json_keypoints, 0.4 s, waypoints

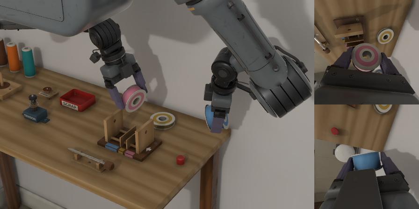R 436 -143 120, 23 23 -94, 85 43 31, 81. L 367 102 142, 13 -30 -95, 94 -26 21, 79. Base. Camera -690 -705 909, 71 48 -51, 55 -83 -2
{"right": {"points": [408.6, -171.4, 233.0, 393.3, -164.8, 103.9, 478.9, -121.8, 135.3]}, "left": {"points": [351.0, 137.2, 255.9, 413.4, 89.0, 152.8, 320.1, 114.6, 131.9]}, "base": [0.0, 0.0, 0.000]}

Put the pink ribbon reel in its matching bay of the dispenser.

{"right": {"points": [428.0, -219.9, 252.8, 384.3, -170.0, 142.1, 478.6, -162.6, 148.9]}, "left": {"points": [330.1, 121.2, 246.4, 377.5, 62.2, 142.0, 283.4, 63.6, 140.9]}, "base": [0.0, 0.4, 0.000]}
